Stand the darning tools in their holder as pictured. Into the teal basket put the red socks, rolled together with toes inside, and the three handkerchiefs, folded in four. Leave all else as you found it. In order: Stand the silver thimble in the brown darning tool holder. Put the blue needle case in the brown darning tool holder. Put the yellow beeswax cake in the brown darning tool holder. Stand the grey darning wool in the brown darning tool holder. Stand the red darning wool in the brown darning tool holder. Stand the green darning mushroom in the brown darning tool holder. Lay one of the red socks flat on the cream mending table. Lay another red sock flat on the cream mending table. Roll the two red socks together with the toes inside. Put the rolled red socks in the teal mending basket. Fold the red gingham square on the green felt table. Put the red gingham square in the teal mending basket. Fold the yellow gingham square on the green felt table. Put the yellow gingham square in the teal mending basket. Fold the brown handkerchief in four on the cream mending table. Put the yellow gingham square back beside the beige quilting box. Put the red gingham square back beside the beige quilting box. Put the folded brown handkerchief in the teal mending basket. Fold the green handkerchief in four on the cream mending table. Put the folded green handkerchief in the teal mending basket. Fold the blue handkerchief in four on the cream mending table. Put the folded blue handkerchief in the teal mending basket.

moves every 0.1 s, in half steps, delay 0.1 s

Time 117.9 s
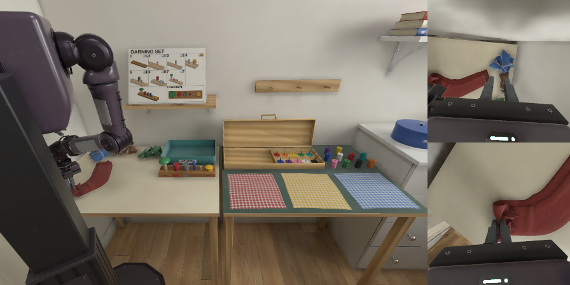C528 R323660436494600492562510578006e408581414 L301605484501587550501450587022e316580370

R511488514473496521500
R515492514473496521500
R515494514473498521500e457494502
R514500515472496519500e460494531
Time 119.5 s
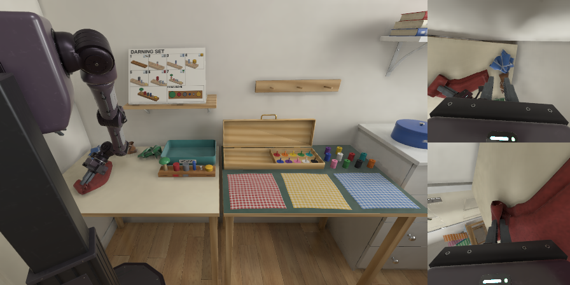C528 R329662446455557431531582548006e393569445 L301605484501587550501450587022e316580370

hold
hold
R501496495
hold
R501496495
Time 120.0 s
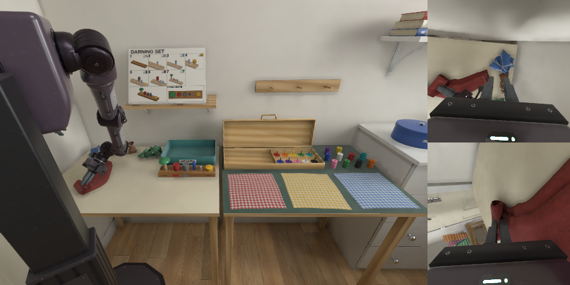C528 R329662445456557431531582548006e393569445 L301605484501587550501450587022e316580370

hold
hold
R499492494500500500514
R498488492500500500510e498506489
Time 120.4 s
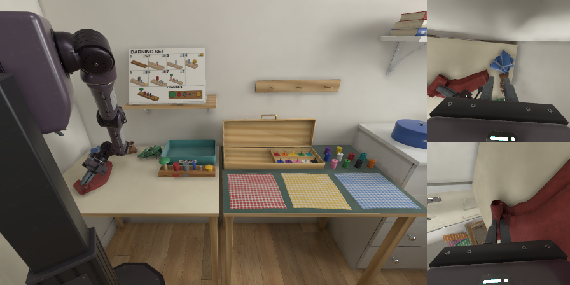C528 R329662445456557431531582548006e393569445 L301605484501587550501450587022e316580370

Re498504489
R502496496
R509496507505500497500
R515494517510500494500
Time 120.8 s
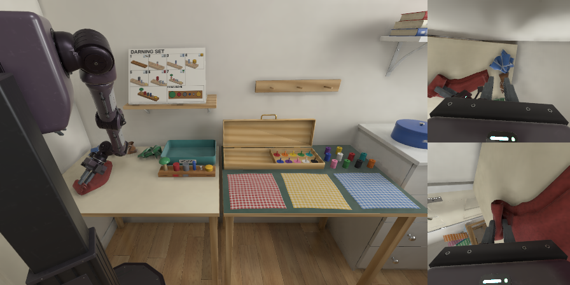C528 R329661444456557431531582548016e392570442 L301605484501587550501450587022e316579370

R517492520514500492500
R518490522519500489500
R516486519522500487500
R512480516524500486500e501518446
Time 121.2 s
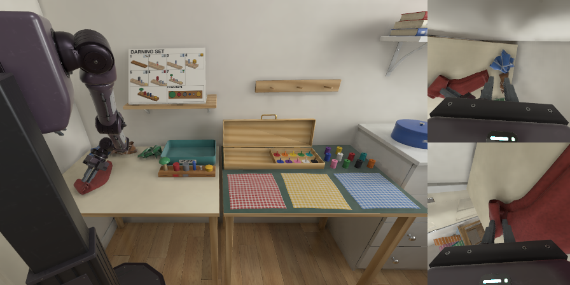C528 R332660449460567438536574557016e394574435 L301605484501587550501450587022e316580370

R509480511522498487500
R503484505519496489500
R504484502519494489500
R504482502522492490531
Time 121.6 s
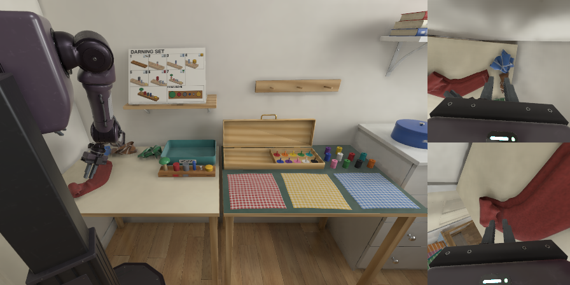C528 R334656452468580450542559569016e395577425 L301605483501587550501450587022e316579370

R502480496525490487500
R499480491527490486500e510508457
R496484486529492485500e521510457
R493490483529492485500e537510476
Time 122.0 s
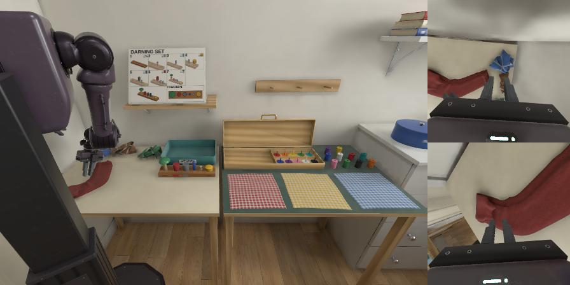C528 R334652452479591464542542581022e397579415 L301605484501587550501450587022e316579370

R492494482529490485500
R492498482527490486500
R494500482525492487500
R495500484523494489500
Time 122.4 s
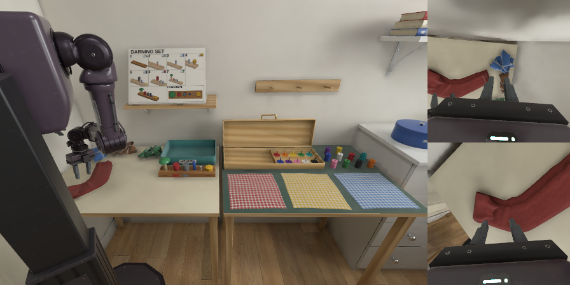C528 R332651448491598484539519590047e406581413 L301605484501587550501450587022e316580370

R495502484520494491500
R495502487517494493500
R498500492510496497500
hold
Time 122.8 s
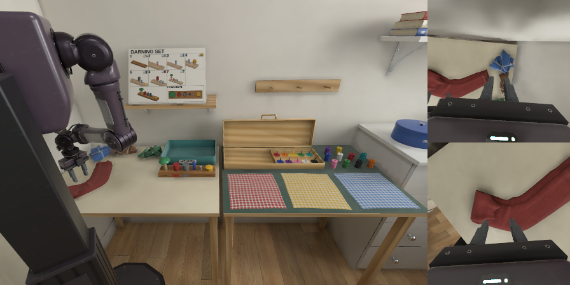C528 R331651445499600499536501593047e411581420 L301605484501587550501450587022e316580370

hold
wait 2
R500500500
hold
hold
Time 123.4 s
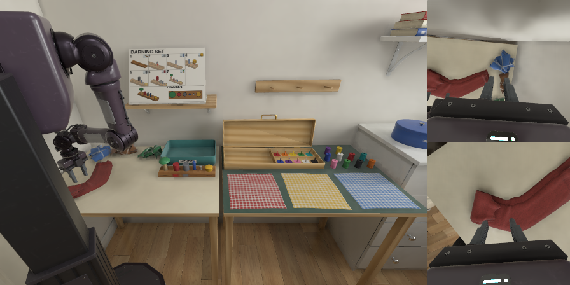C528 R331651445499600500535500594047e412581420 L301605484501587550501450587022e316580370

hold
R493502492503506498489
R487506482505512497500
R484510477507516496500
